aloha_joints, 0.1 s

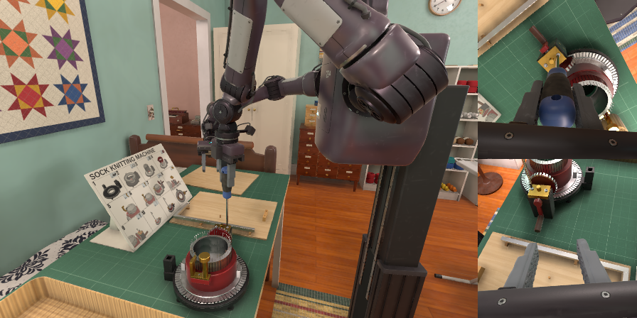R joints 81 59 -100 81 -57 46 19, 492 -219 224, -13 76 -64, 99 17 0, 44. L joints 133 -2 -133 112 -36 25 -120, 394 -8 268, 2 0 -100, -65 76 -1, 33. Torso joints 906. Base. Camera 284 657 560, 11 -94 -32, -99 -11 0
[2.321, -0.030, -2.317, 1.959, -0.631, 0.435, -2.094, 0.30, 1.421, 1.022, -1.749, 1.415, -1.000, 0.810, 0.329, 0.40, 0.906, 0.000, 0.000, 0.000]

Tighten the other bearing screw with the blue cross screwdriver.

[2.252, 0.023, -2.251, 1.945, -0.749, 0.405, -1.642, 0.00, 1.420, 1.021, -1.749, 1.415, -1.000, 0.810, 0.329, 0.40, 0.906, 0.000, 0.000, 0.000]
